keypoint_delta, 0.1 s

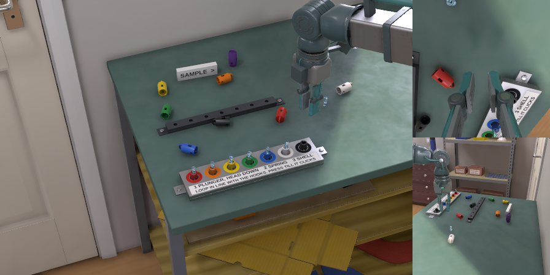R 182 990 1191, 0 100 -1, 61 -1 -79, 17. Base. Camera 1059, -3 67 74, 100 5 0

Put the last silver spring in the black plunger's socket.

R535514555500499502500499502 B500500500
